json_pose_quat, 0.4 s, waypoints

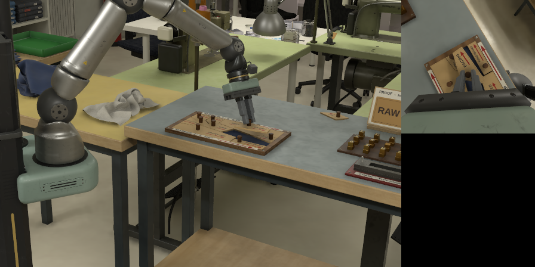R 581 -199 68, 6 -43 -90, -99 -13 0, 13. Base. Camera -418 -1799 768, 43 82 -37, 89 -45 2
{"arm": {"position": [0.581, -0.199, 0.068], "rotation": [0.146, 0.734, -0.642, 0.168], "gripper": 0.013}, "base": [0.000, 0.000, 0.000]}

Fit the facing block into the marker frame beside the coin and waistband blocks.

{"arm": {"position": [0.578, -0.211, 0.047], "rotation": [0.158, 0.705, -0.672, 0.161], "gripper": 0.000}}
